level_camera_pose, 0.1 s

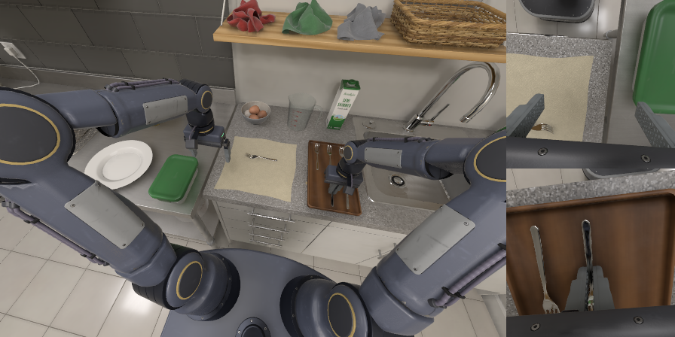R 306 619 349, 0 100 0, -98 0 21, 5. L -144 480 407, 0 100 0, -98 0 21, 110. Base. Head 11 54. Camera 636, 0 81 59, 100 0 0
R576655337500600500402500521005 L464620352500600500402500521110 B500500500 E500500

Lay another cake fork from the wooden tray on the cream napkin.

R576653337500600500402500521000
